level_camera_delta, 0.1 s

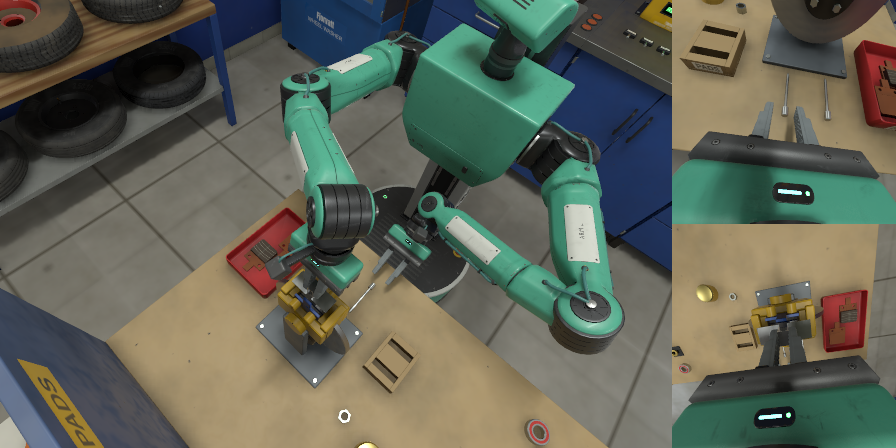R 20 608 230, -12 99 -13, -74 0 67, 14. L 201 854 361, -54 61 -58, -74 -1 67, 31. Base. Camera 909, 8 86 51, 100 -9 0

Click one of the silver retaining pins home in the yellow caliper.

R501502500499500500486 L493509499499498499500 B500500500
